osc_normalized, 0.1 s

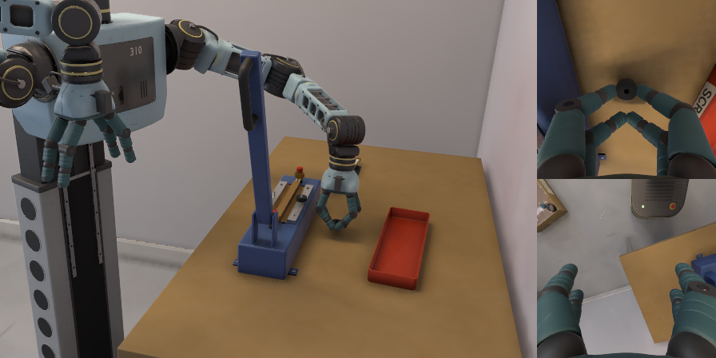R 329 -261 305, 0 0 -100, 0 100 0, 112, tips 19 -66 131, 19 66 131, -19 66 131, -19 -66 131. L 494 284 33, 3 -11 -99, 94 34 -1, 19, tips 19 18 131, 19 -17 131, -19 -6 127, -19 7 127. Base. Camera 1034 -813 640, -51 77 -38, 82 57 3

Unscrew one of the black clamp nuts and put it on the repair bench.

[0.000, 0.000, 0.000, 0.000, 0.000, 0.000, -1.00, 0.000, 0.000, 0.000, 0.000, 0.000, 0.000, 0.000, 0.000, 0.000, 0.000, 0.000, 0.000, 0.001, 0.000, -0.005, 0.000, 0.000, 0.000, 0.94, 0.000, 0.000, 0.000, 0.000, 0.000, 0.000, 0.000, 0.000, 0.000, 0.000, 0.000, 0.000, 0.000, 0.000, 0.000]
